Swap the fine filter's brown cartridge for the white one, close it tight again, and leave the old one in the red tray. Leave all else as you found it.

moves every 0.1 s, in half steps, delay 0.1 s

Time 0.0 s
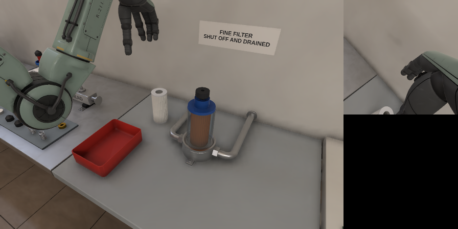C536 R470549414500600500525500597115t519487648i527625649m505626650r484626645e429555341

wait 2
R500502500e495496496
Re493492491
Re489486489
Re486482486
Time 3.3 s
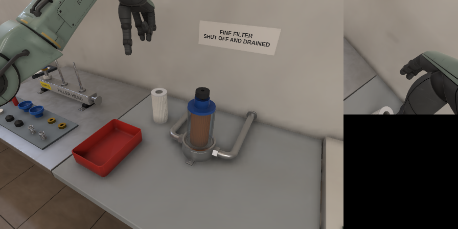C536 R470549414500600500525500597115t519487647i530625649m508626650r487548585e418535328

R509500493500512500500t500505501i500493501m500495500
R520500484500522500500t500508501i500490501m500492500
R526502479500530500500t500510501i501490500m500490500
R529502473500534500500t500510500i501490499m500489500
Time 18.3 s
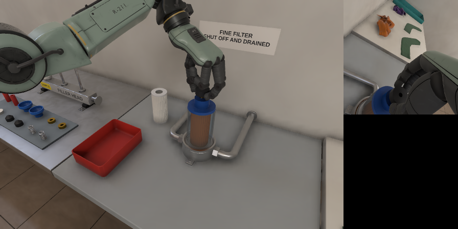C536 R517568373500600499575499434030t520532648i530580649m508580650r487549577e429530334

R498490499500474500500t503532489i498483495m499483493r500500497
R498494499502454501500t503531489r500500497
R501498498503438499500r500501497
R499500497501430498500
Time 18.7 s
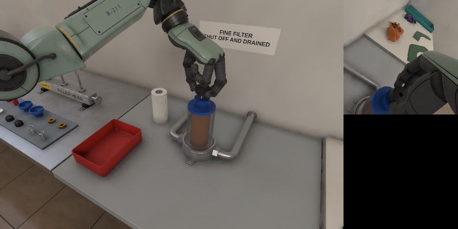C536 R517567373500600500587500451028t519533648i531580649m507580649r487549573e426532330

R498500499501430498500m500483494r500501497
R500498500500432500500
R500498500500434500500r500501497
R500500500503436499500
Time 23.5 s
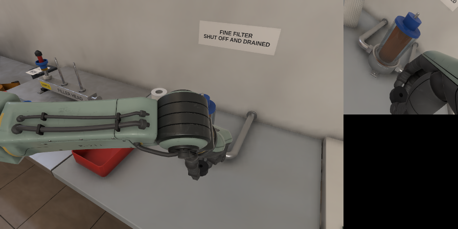C536 R514603334499600501557500582028t518532648i531579649m507579650r487551568e416537306

R499562502501514498500
R499542502501508498500t505532489m500483493r500501500
R500528500
R500522500
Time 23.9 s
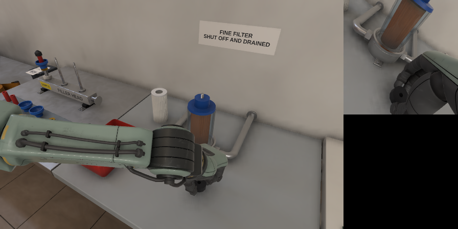C536 R514617334500600501566499575028t519532648i531579649m508579650r487551568e415538306

R500512500
hold
hold
hold
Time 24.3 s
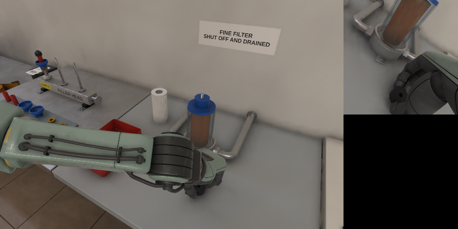C536 R514620334501600501566499575028t519532648i531579649m508579650r487552568e415537306

hold
R500502500
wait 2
Rt502517496i499492498m500491497
R500500500t500499500i500499500m500499500
Ri500501500m500501500
hold
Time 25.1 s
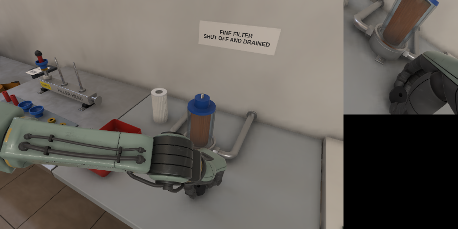C536 R514620334501600501566499575030t519531648i531579649m508580650r487552568e415537306

Rt500501500i500501500m500501500
Rt500500499i500501500m500501500
Rt500496500i500505500m500505500r500500501
R502498501t500497500m500504500r500499503
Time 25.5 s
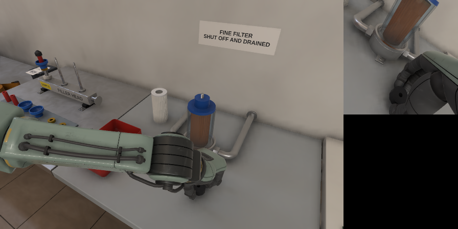C536 R514620334501600501566499575033t519529648i531581649m508582650r487552568e415537306

R502484501t500495500i499506500m500506499r500498505
R500466500t500494500i499508500m500506499r500498507
R498440499t501491500i500510500m500509500r500498507
R500420500t501492501m500508501r500499506
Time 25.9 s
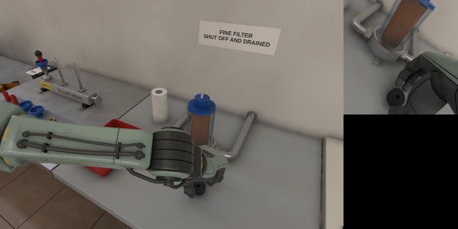C536 R514617334501600501566499575045t519524648i531589650m508588649r487550573e414538306

R500406500
R500400500i500501500m500502500r500500502
R500400500499500502500
R501400503r500500501
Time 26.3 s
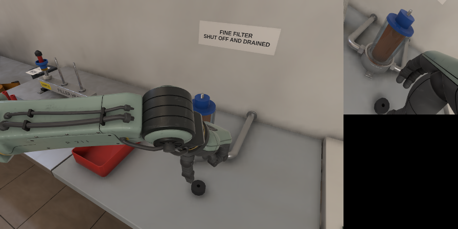C536 R514597334501600501566499575061t520516649i531596649m508596650r487548579e411538306

R501400507
R502402516
R505412539499504502500
R507426561499508502500
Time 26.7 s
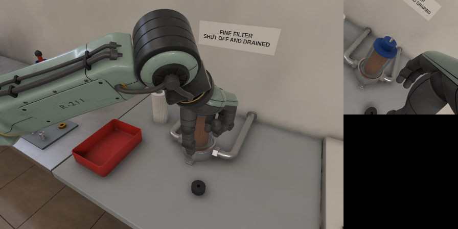C536 R514575336501600500566499575061t520516649i531596649m508596650r487548580e414538307

R509448582502510501500
R510466595502512501500
R508478599500512500500
R509488597500512500500
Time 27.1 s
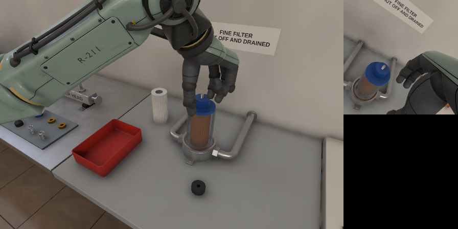C536 R516562353500600500572500570061t520516649i531596649m508596650r487548580e419537311

R507512586503510499500
R506536568503508499500t500502500i500498501m500498500
R502554536t500503500m500499500
R501558509t500509499i499496500m500496499r500500498
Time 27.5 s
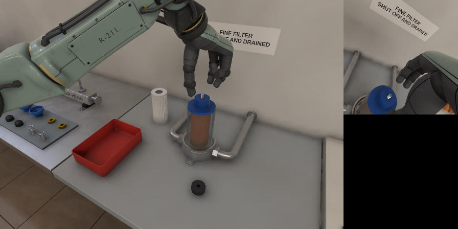C536 R517565372500600500577500564060t520516649i531596650m508596650r487548580e423535316

R499552497t500502500i500498500m500497500r500500501
R500538496t499504500i500495500m500495500r500500501
R501520498t499505500i500493500m500493501r500500501
R500506500t500509500i500490500m500490500
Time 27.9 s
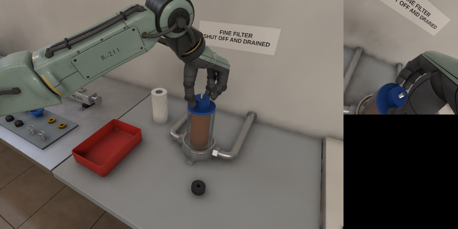C536 R517575373500600500577500563051t520521649i531592650m508592650r487548580e420536316

Rt500510500i500494500m500489500
Rt500499500i500494500m500495500
Rt500504499i500497499m500498499
Rt501516496i499491498m500493497r500500497
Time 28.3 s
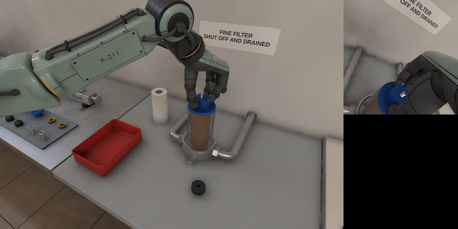C536 R518576373500600501577499563036t519528649i531583650m508583651r487548580e420536316

Rt503529491i498488496m499489495r500500496
Rt503532490i498486496m499486495
Ri498484496m499485495r500500496
hold
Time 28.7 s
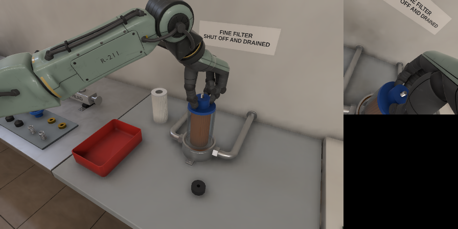C536 R518576373500600501577499563033t520530648i531582650m508582649r487549577e420536316

Rr500500497
Rt502528491i498485496m500486495r500501497
Rt502526492i498486496m500488495r500501497
R500498500t502525493i499487497m500488496r500501497
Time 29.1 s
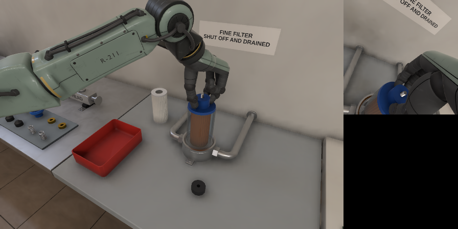C536 R518576373500600501577499563032t520530648i531581650m507581650r487549572e420536316

Rt501523494i499488497m500489496r500501497
hold
Rt501522494i498489497r500501498
Rt501521494m500490496r500501499
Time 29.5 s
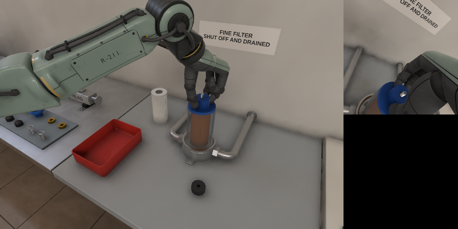C536 R518576373500600501577499563033t520530648i531581650m508581650r487550569e420536316

R500490500t502529491i498486496m500487495
R500474500t503530491i498485496m500486495
R500450500i498484495
R500426500t503530490m499485494
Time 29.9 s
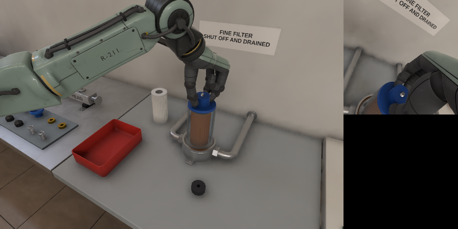C536 R518574373500600501577499563032t519530648i531581650m508581650r487551568e420536316

R500408500
R500400500
R500396500
R500396500
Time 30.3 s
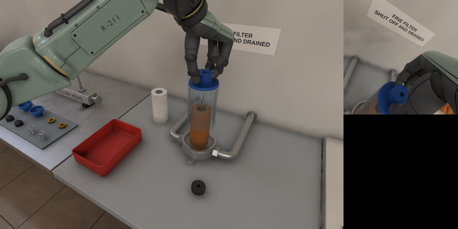C536 R518555373501600501577499563032t520530648i531581650m508581650r487551568e426534318

R505396493
R513400484
R527422466
R546460443
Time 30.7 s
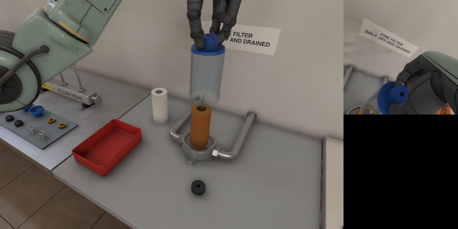C536 R519532371501600501577499563032t520530648i531581650m508581650r487551568e437530322

R558496429
R561522426
R559540427
R555550432
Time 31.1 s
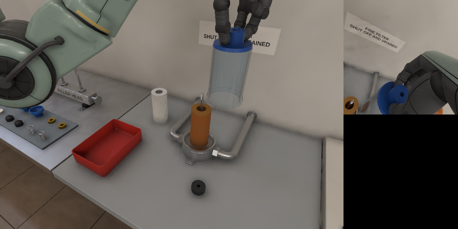C536 R531530357500600501577500564032t520530648i531581650m508581650r487551568e446527318

R548562442
R539576453499504497500
R527590466499506497500
R514598482499508497500
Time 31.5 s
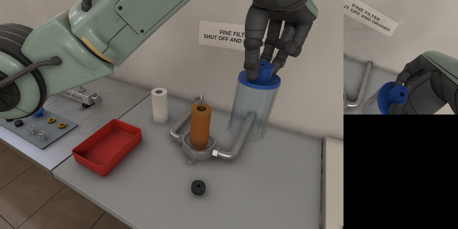C536 R542544344500600501578500563032t520530648i531581650m508581650r487551568e446527312

R505600493499510497500
R500600500500512500500
R497598501500512500500
R497590501499510497500
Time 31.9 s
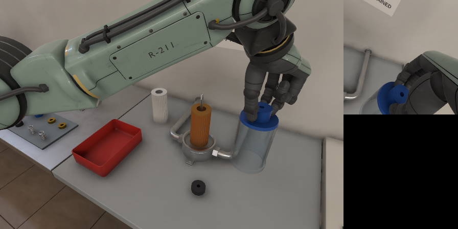C536 R544566341499600501582500557032t520530648i531581650m508581649r487551568e440530310

R497574501499506497500
R498550504501504498500
R497534503
R497526501
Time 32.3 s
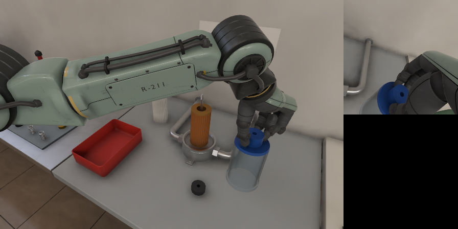C536 R544582341500600501585500552032t520530648i531581650m508581649r487551568e436532310

R497516501
hold
R500500500
hold
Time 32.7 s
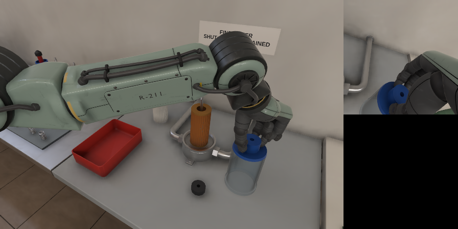C536 R544586341500600501585499552032t520530648i531581650m508581649r487551568e435532310

hold
Rt501516496i499492498m500493497
Rt500501500i500499500m500499500
R500498500t500499500i500501500m500501500
hold
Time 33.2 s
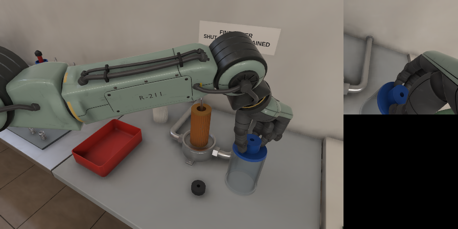C536 R544586341500600501585499552035t519528649i531582650m508582650r487551568e435532310

Ri500501500m500501500
R500496500t500501500
R500482500t500497500i500504500m500504500
R499464502t500493500i499509500m500508500r500498505
R497438501t500489500i499511500m500511500r500497507
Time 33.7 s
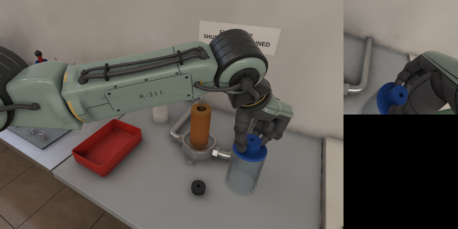C536 R544585341500600501585499552038t519527649i532584650m508584650r487551568e435532310

R496418505t500489500i499511500m500511500r500497508
R483414521t500490500i500510500m500510500r500499507
R465424542t500491500i500509500m500509500
R448452563499502502500
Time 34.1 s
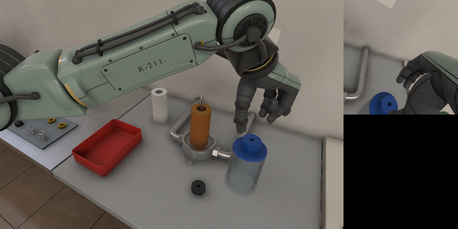C536 R542568343501600501585499552064t519514649i531597650m508597650r487548577e436532311

R435476577499504502500r500500501
R431486582r500500501
R434492581500502500500m500501500
R438504576500502500500
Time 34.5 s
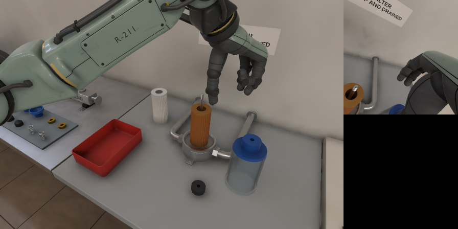C536 R529561359501600500586499550076t519508649i531603650m508603650r487548579e428534315

R445522568
R465558542
R488586514t500502500i500499500m500498500
R499588502502500501500t500503500m500499500
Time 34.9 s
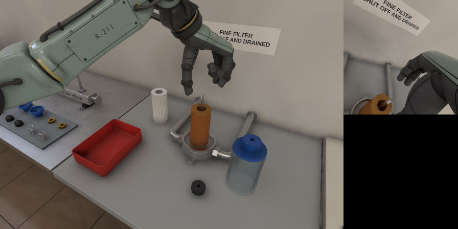C536 R518566373501600500587499549076t519508649i531603650m508604650r487548580e420536317

R503574499t501509500i500497500m500496500r500501498
R501556498t500503500m500498500r500501500
R499538497t500504500i500495500m500495500r500500501
R500520500t500505500i500493500m500492500
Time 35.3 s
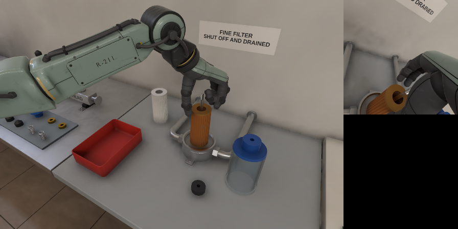C536 R518583373500600500587500549067t520514649i531601650m508601650r487549579e417537316

R500506500t500509500i500490500m500490500
Rt500510500i500489500m500490500
Rt500505499i500497499m500498499r500500499
Rt501511498i500497499m500497498r500500496
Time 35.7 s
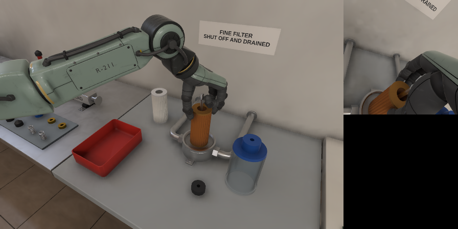C536 R518586373500600500587499549051t520521649i531591650m508591650r487548580e417537315

Rt501518497i499494499m500494498
Ri499493499r500500496
Rt501518497i499489499m500489498r500500497
Rt501518497i499488499m500488498r500500497
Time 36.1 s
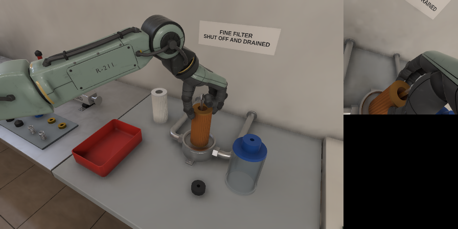C536 R518586373500600500587499549049t520523648i531591650m508592649r487548576e417537315

Ri499488498r500500497
R500496500t501520496r500501497
R500482500
R500464500i499491498r500501497
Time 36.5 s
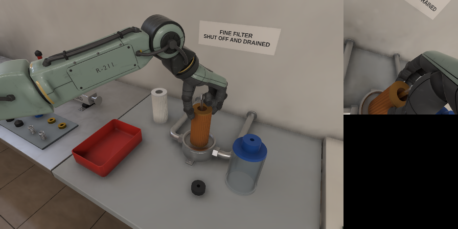C536 R518585373500600500587499549048t520522649i531589650m508590650r487549572e417537315

R500438500
R500414500r500501497
R500400500
R500398500
